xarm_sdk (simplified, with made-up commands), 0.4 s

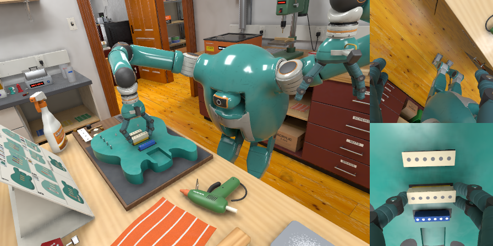R 495 -200 950, -1 0 -100, -97 23 1, 64, tips 0 -41 145, 12 40 146, -12 40 146. L 287 380 1134, 0 1 -100, 50 -87 0, 126, tips 0 75 145, 12 -74 147, -12 -74 147. Base. Camera 959 438 1397, -67 -57 -48, -60 79 -11
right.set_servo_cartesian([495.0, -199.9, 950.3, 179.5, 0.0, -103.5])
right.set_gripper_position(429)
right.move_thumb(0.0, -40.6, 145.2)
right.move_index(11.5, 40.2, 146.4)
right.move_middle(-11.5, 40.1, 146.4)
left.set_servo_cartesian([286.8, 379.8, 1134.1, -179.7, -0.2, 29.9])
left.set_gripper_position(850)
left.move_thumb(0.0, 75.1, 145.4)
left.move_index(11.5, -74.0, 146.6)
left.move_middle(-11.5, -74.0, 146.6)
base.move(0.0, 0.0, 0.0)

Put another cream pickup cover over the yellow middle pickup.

right.set_servo_cartesian([494.8, -200.2, 942.7, 179.5, 0.0, -103.6])
right.set_gripper_position(331)
right.move_thumb(0.0, -28.2, 143.4)
right.move_index(11.5, 30.3, 145.4)
right.move_middle(-11.5, 30.2, 145.4)
base.move(-0.1, 0.1, 0.0)
